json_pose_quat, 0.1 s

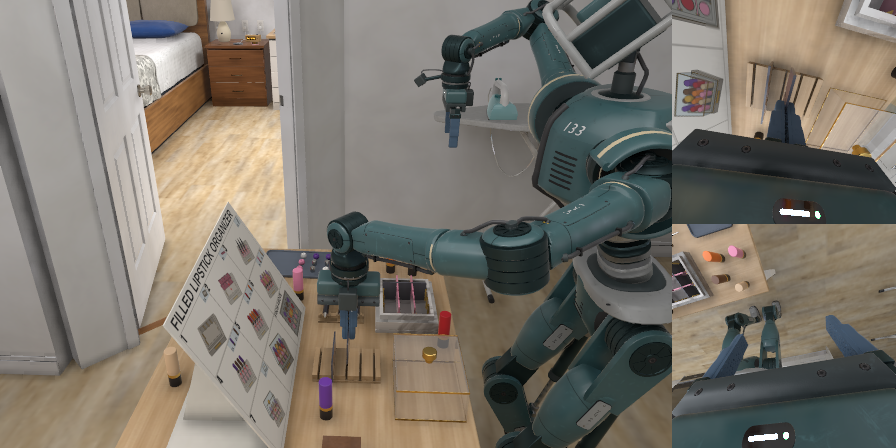R 307 -281 305, 0 0 -100, 0 -100 0, 110. L 526 251 86, 1 0 -100, -100 -2 -1, 2. Base. Camera 462 1108 736, 9 -89 -44, -100 -9 -1
{"right": {"position": [0.307, -0.281, 0.305], "rotation": [0.000, -1.000, 0.000, 0.000], "gripper": 0.110}, "left": {"position": [0.526, 0.251, 0.086], "rotation": [0.001, -0.715, 0.699, -0.003], "gripper": 0.002}, "base": [0.000, 0.000, 0.000]}

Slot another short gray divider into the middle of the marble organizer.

{"left": {"position": [0.512, 0.225, 0.126], "rotation": [0.002, -0.640, 0.768, -0.001], "gripper": 0.000}}
